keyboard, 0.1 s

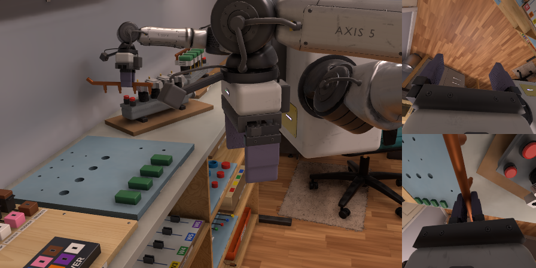R -276 386 1477, -7 96 -27, 22 28 93, 12. L 52 237 519, 0 100 0, -16 0 99, 94. Base. Camera 1476, -2 37 93, 100 5 0

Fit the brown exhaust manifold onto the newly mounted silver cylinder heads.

R> d10 r4 w13 q4 x12
